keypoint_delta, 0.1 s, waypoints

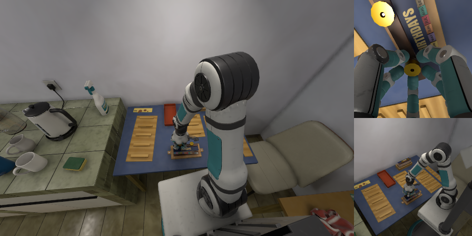R 21 760 400, 0 100 0, -95 0 -31, 28, tips 0 -22 146, 21 -7 146, 13 18 147, -13 18 146, -21 -7 147. Base. Camera 844, 0 77 64, 100 0 0

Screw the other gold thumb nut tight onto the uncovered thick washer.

R500500500473501526528501476t500501500i499501500m500501500r501499500l500499500 B500500500
